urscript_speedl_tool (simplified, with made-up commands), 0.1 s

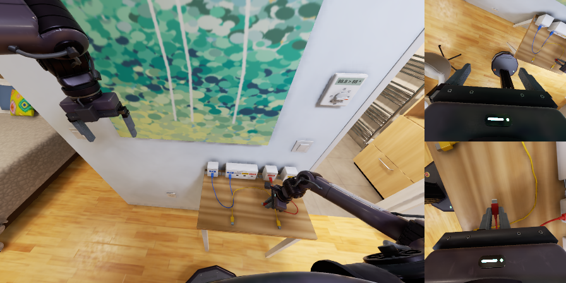R 294 761 315, -26 96 7, 26 0 97, 15. L -301 279 323, 0 100 0, 99 0 17, 110. Base. Camera 820, 0 69 72, 100 0 0

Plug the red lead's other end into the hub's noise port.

right: speedl(in_tool([0.086, 0.073, -0.016, -0.37, 0.00, 1.26]), a=5)
right: rq_move(255)
left: speedl(in_tool([-0.004, -0.001, -0.001, 0.00, 0.00, 0.00]), a=5)
left: rq_move(0)
set_base([0.000, 0.000, 0.00])
